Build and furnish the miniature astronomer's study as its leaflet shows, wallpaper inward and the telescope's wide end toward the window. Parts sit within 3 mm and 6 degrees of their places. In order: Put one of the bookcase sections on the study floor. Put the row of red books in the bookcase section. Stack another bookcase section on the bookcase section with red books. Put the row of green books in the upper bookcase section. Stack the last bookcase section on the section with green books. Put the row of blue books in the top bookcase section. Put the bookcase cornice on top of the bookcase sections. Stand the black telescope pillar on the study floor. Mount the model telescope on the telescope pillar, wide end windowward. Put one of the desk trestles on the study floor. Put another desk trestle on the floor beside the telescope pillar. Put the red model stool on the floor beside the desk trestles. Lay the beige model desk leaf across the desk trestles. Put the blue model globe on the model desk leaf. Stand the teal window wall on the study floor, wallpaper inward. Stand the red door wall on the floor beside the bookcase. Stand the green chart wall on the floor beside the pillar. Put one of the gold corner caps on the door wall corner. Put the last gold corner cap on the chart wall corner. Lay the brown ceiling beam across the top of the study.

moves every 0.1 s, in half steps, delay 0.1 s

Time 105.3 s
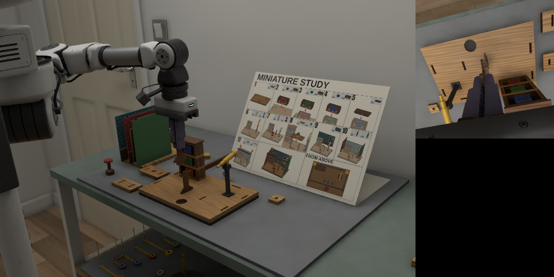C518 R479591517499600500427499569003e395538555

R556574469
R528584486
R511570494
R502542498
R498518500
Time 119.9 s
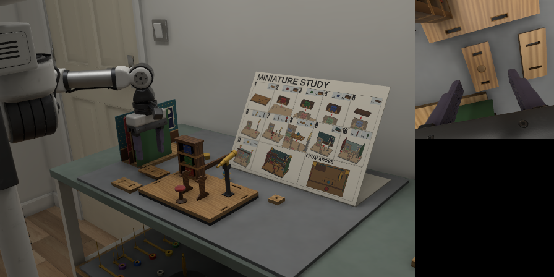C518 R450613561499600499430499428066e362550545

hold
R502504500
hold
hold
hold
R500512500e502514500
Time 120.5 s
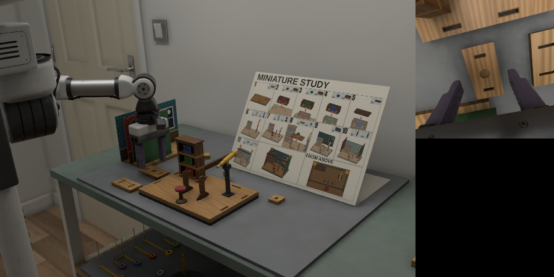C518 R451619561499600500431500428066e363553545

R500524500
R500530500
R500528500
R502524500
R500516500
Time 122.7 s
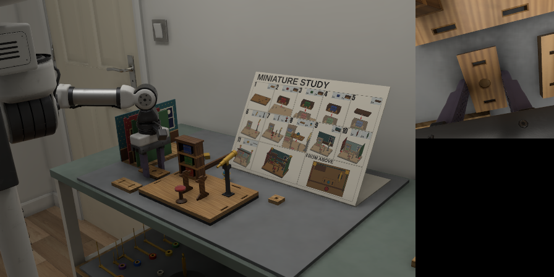C518 R451626561499600500431500428047e363557545

R499418478
R499414452
R502430423
R505454402e500484500
R520468392
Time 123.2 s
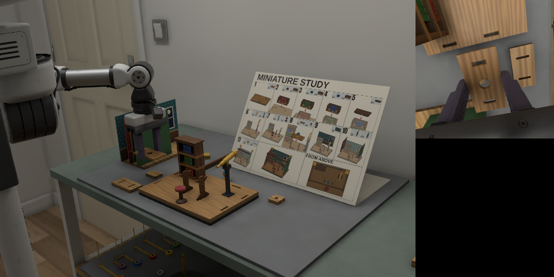C518 R451608550500600501431500428047e362548544

R536472393
R556474400
R571472410
R586472424
R596478439
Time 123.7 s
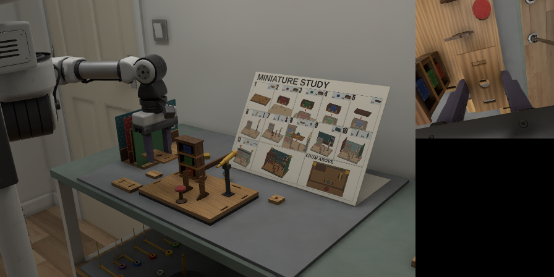C518 R464600525499600501431500428047e375544551

R596498455
R588522466
R556542481
R523550494
R504536499
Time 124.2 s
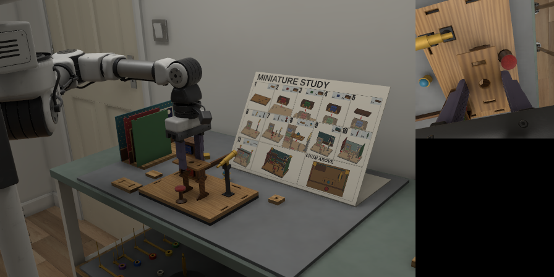C518 R484604516499600500431500428047e403543557

R500516500
R500504500
hold
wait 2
R500504502e498508500
R500508502e500514500
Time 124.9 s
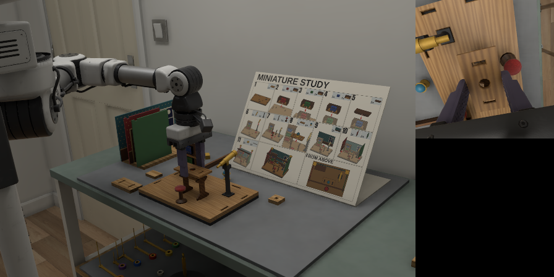C518 R484607516500600500431500428047e404545557

R500510502e500508500
R500510500e502504500
R500512500
R500510500
hold
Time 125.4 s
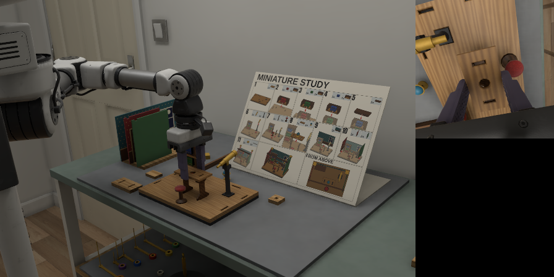C518 R484610516500600500431500428047e404547557

R500504500
R500502500
hold
R500502500500500500513
hold
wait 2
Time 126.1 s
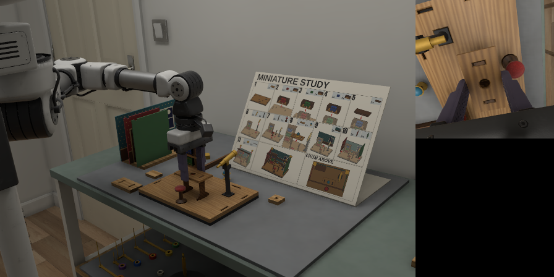C518 R484610516500600500431500428047e404548557

hold
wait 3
R500470500
R503440504500498500482
R515428522500480500500
R530438540500460500500
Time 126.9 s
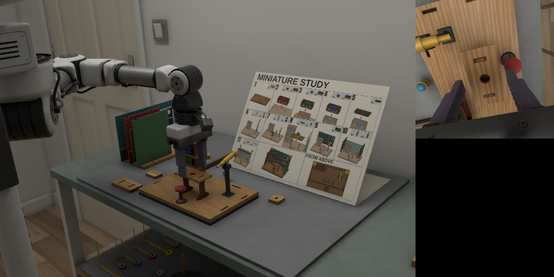C518 R484607516500600500431500428060e404545557

R540468552500440500500
R545496556500428500500
R545512558500420500500
R545514558500420500500
R544516560502420500500e526506500
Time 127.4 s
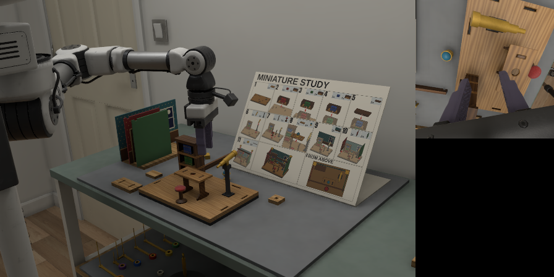C518 R493598528500600500470500405042e408540557

R545518558502422500500e528508500
R540536552502424500500e528516500
R535554543502430500500e524524500
R520564527500452500500e518536501
R510562511500478498500e506532499
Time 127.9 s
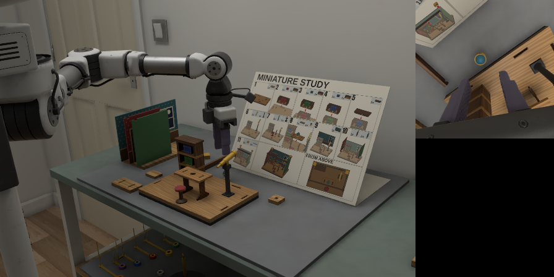C518 R504606543499600500543501410042e415543556

R500542502502494498500e498518500
R498520500
hold
hold
hold
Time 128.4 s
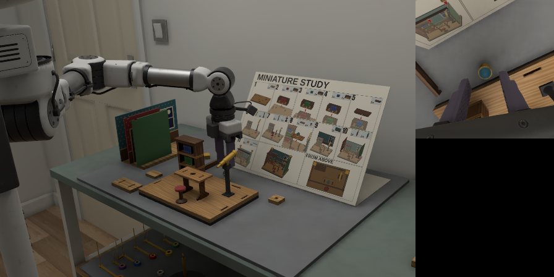C518 R505614544500600501552501415042e416547557

hold
R500516500
R500530500
R500540500
R500540500
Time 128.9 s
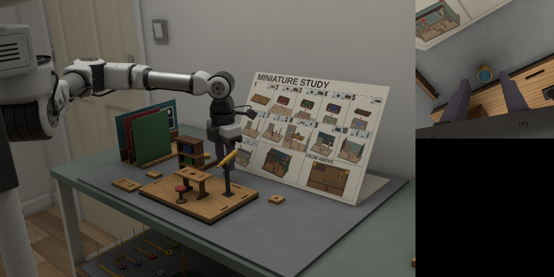C518 R505617544500600501552501415042e416549557

R500532500
R500522500
hold
hold
hold
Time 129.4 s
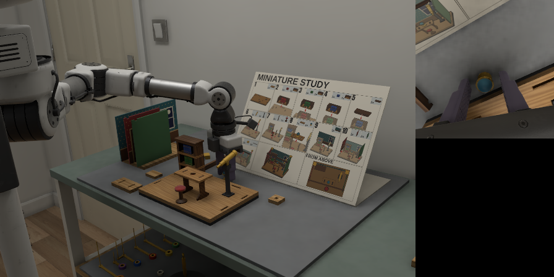C518 R505624544500600501552501415042e417552557

R500500500500500500460
R500500500500500500460
R500500500500500500460
hold
R500500500500500500465
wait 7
R500472500
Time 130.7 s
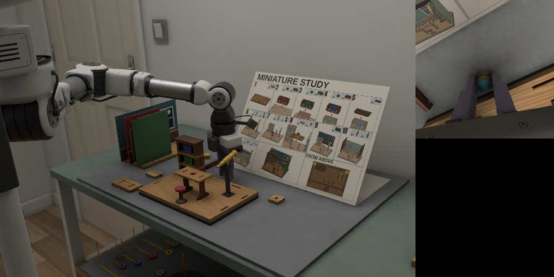C518 R505624544500600501552501415023e417552557

R500440500
R500410502
R498396498
R493390491
R482396476
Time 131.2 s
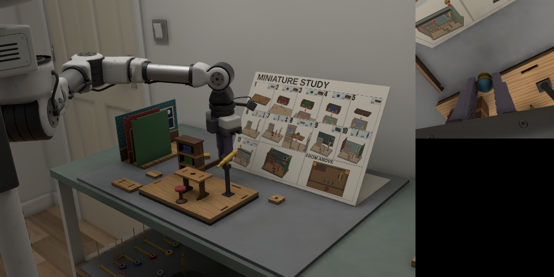C518 R505608544500600501552501415023e416544556

R462428449e471466498
R442464424e462482500
R430488410e456492501
R430498410
R437516417
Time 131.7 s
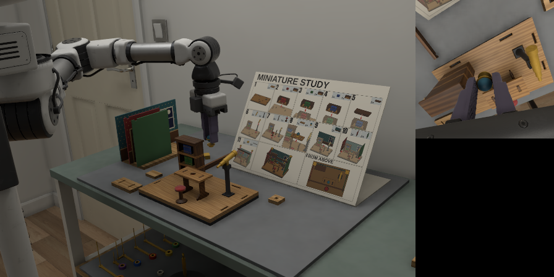C518 R494592530501600501552501415023e408535556

R449536431
R469552458
R487556484
R498538498
R500518500
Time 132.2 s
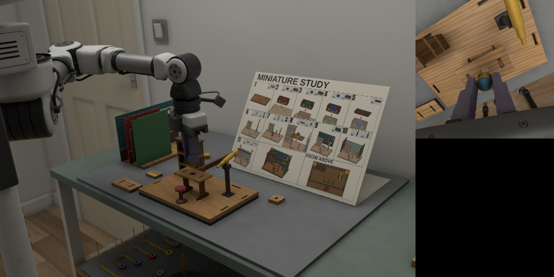C518 R484601516500600501552501415023e403538556

hold
hold
hold
hold
R502500502498500500500
R502502502
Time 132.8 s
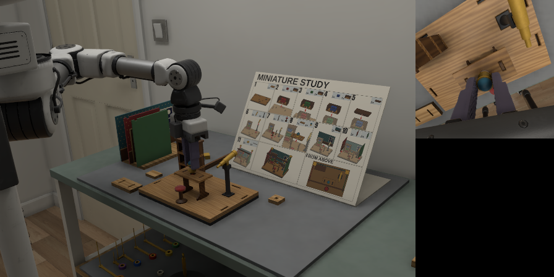C518 R484603516500600501552500415023e403539556

R502508502
R500510500
R500510500
R500508500
hold
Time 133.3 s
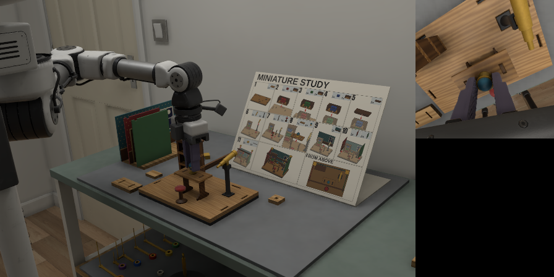C518 R484605517500600500552500415023e403540556

hold
R500502500500500500513
hold
hold
hold
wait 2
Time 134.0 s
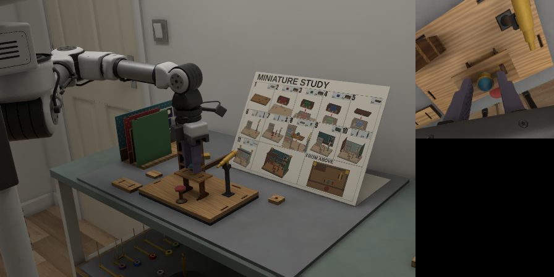C518 R484606517500600500552500415036e403540556

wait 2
R498468502
R495436509500500500492
R485414533500498500500
R475412559500496500500e446470490
R463430587500494500500
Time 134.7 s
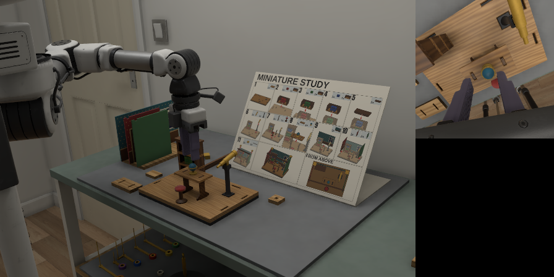C518 R483595519500600500552500415036e400535556

R454456606500492502500
R449474617500490502500
R449478617500488500500
R449480617500488500500
R447480619502488500500
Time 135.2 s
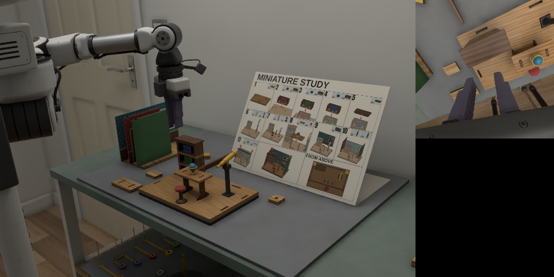C518 R473584542500600500558500418028e382533552

R447480619502488502500
R449480619502488502500
R449480617500488500500
R449480617502488500500
R449480619502490502500
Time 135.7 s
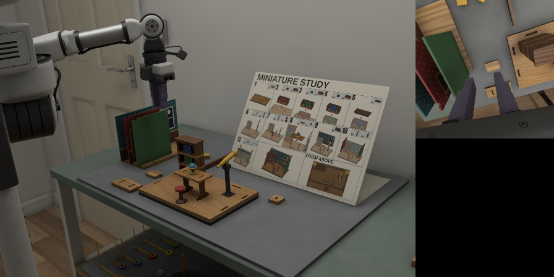C518 R458578575500600500567500426028e373533548

R449482619502490502500
R451492617
R454506608502494500500
R469530576
R484546541e505530507
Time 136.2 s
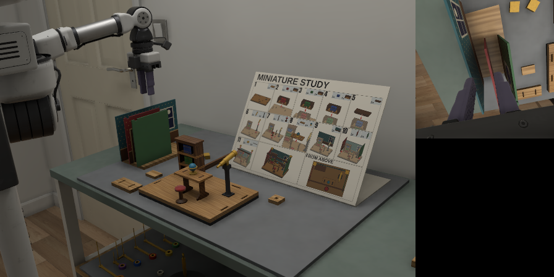C518 R445575604500600500572500431028e375532549

R498538514
R501518504
R502504500
hold
hold
